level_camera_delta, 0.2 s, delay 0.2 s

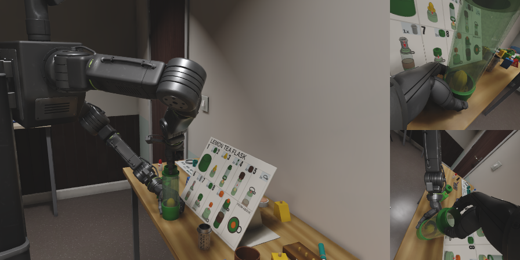R -79 397 1047, 1 100 1, -5 -1 100, 40, tips 12 13 104, 21 66 105, 5 66 105, -8 34 52, -17 33 47. L -79 563 1047, 11 58 -80, -99 0 -14, 55, tips 13 -5 105, 20 -73 105, 5 -74 105, -8 -36 47, -19 -36 43. Base. Camera 586, 0 24 97, 100 -2 0

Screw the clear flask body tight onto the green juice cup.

R500501500500547501485t503530492i498484497m500486496r500500497l500500497 L500500500500500500485t502469495i498515498m499515497r500501500l500500500 B500500500
